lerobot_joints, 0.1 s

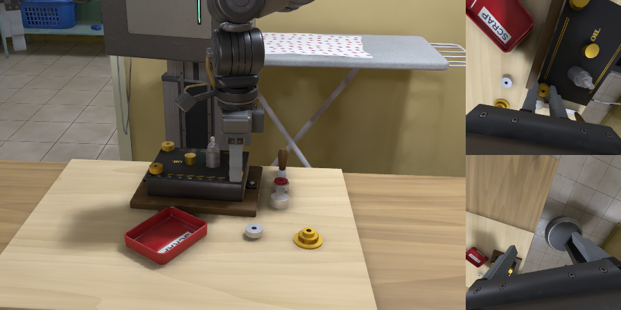R joints 144 23 -126 114 -59 40 -136, 457 -193 1138, 1 1 -100, -73 -68 -1, 110. L joints 112 32 -118 97 -72 16 77, 550 270 960, 0 0 -100, -97 -23 0, 21. Torso joints 710. Base. Camera 1326 458 1390, -87 -22 -45, -25 97 1
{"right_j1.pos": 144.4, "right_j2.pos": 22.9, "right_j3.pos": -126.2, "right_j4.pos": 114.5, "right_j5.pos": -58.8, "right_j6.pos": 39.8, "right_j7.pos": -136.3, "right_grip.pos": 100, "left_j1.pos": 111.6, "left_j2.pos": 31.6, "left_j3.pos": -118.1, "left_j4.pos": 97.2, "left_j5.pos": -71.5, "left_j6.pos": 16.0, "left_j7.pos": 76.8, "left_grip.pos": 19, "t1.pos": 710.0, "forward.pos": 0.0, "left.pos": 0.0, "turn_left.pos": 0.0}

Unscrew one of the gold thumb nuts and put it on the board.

{"right_j1.pos": 144.5, "right_j2.pos": 22.9, "right_j3.pos": -126.2, "right_j4.pos": 114.5, "right_j5.pos": -58.8, "right_j6.pos": 39.9, "right_j7.pos": -136.3, "right_grip.pos": 100, "left_j1.pos": 112.1, "left_j2.pos": 31.4, "left_j3.pos": -118.9, "left_j4.pos": 97.6, "left_j5.pos": -70.9, "left_j6.pos": 16.3, "left_j7.pos": 105.8, "left_grip.pos": 0, "t1.pos": 709.6, "forward.pos": 0.1, "left.pos": 0.0, "turn_left.pos": 0.0}
